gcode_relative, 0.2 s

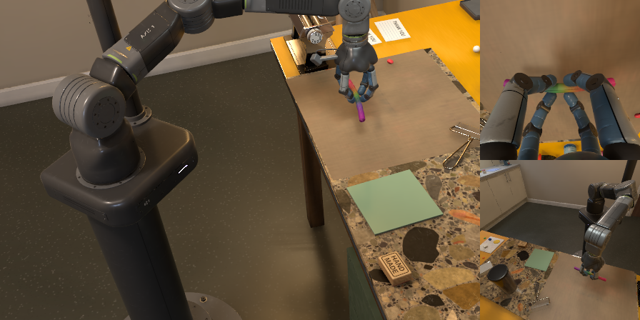R 386 504 827, 0 0 -100, 12 99 0, 21, tips 0 -18 146, 18 0 146, 0 20 146, -19 1 147. Camera 1001 -632 1720, -52 57 -64, 80 58 -14

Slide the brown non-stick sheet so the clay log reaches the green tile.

G91 G1 X8.5 Y-9.8 Z5.5 A0.0 B0.0 C-1.5 S7.0
